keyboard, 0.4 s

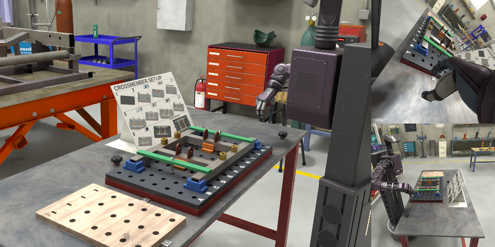R 362 477 1641, -1 100 0, -77 -1 -64, 48, tips 13 9 104, 19 69 105, 6 69 105, -8 34 55, -18 33 50. Base. Camera 588, 1 31 95, 100 -3 0

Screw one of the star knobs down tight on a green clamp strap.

> d73 f19 w48 e6
